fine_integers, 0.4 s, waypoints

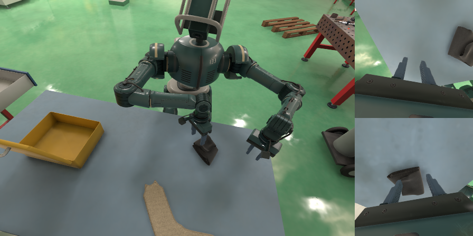R 415 -22 90, 11 5 -99, -89 -43 -12, 63. L 526 204 112, 0 -1 -100, -70 -72 0, 34. Base. Camera 843 -186 735, -65 9 -76, 7 100 6
41537,-2179,8953,-25753,16181,-1066,6276,52552,20351,11171,29069,-11758,82,3356,0,0,0

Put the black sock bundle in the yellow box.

40689,881,7755,-25737,16162,-1037,6276,53430,24751,11163,29386,-11061,87,3356,-19,-6,0
